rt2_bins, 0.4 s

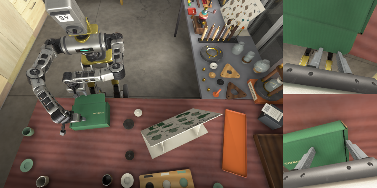R 542 -82 94, -20 2 -98, -1 -100 -2, 89. L 356 -61 104, -1 0 -100, 0 -100 0, 40. Base. Camera 876 333 1014, -46 2 -89, 10 99 -3

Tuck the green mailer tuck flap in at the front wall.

0 129 126 133 153 129 122 45 140 128 90 128 128 128 163 128 128 128
